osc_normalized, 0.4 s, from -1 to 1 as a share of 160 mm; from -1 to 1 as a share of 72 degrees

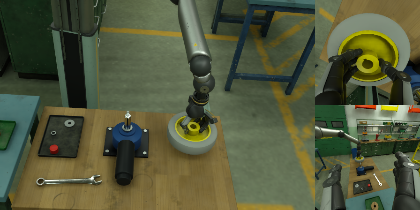R 561 -120 552, 2 100 -7, 100 -1 8, 126, tips 0 -75 145, 23 74 147, 0 74 147, -23 74 147. L 416 705 121, -1 0 -100, 70 -72 -1, 46, tips 0 33 144, 23 -21 146, 0 -31 147, -23 -23 147. Camera 1364 672 1108, -72 -9 -69, -21 97 9

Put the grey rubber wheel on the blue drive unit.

[-0.005, -0.004, 0.002, 0.000, 0.000, 0.000, -1.00, 0.000, 0.000, 0.000, 0.000, 0.000, 0.000, 0.000, 0.000, 0.000, 0.000, 0.000, 0.000, 0.019, -0.130, 0.616, -0.011, -0.001, 0.326, 0.50, 0.000, 0.000, 0.000, 0.000, 0.000, 0.000, 0.000, 0.000, 0.000, 0.000, 0.000, 0.000]
